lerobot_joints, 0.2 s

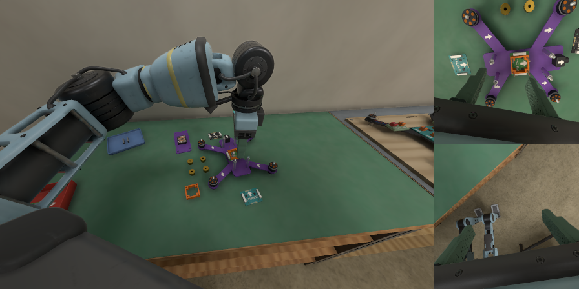R joints 27 122 29 122 128 -90 42, 365 -339 206, 0 0 -100, 0 -100 0, 110. L joints 127 20 -81 90 -85 101 -3, 524 64 97, -1 0 -100, 96 27 -1, 65. Torso joints 330. Base. Head 19 44. Camera 217 27 385, 68 24 -69, 33 -95 0
{"right_j1.pos": 26.7, "right_j2.pos": 121.8, "right_j3.pos": 29.1, "right_j4.pos": 122.2, "right_j5.pos": 128.1, "right_j6.pos": -89.8, "right_j7.pos": 42.0, "right_grip.pos": 100, "left_j1.pos": 127.4, "left_j2.pos": 20.3, "left_j3.pos": -81.0, "left_j4.pos": 90.2, "left_j5.pos": -84.7, "left_j6.pos": 100.5, "left_j7.pos": -3.3, "left_grip.pos": 59, "t1.pos": 329.7, "forward.pos": 0.0, "left.pos": 0.0, "turn_left.pos": 0.0, "pan.pos": 19.0, "tilt.pos": 43.6}

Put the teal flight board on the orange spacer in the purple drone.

{"right_j1.pos": 26.7, "right_j2.pos": 121.8, "right_j3.pos": 29.1, "right_j4.pos": 122.2, "right_j5.pos": 128.1, "right_j6.pos": -89.8, "right_j7.pos": 42.0, "right_grip.pos": 100, "left_j1.pos": 126.9, "left_j2.pos": 18.6, "left_j3.pos": -79.6, "left_j4.pos": 95.6, "left_j5.pos": -84.0, "left_j6.pos": 101.3, "left_j7.pos": -20.5, "left_grip.pos": 59, "t1.pos": 329.7, "forward.pos": -0.1, "left.pos": 0.0, "turn_left.pos": 0.0, "pan.pos": 19.0, "tilt.pos": 43.6}
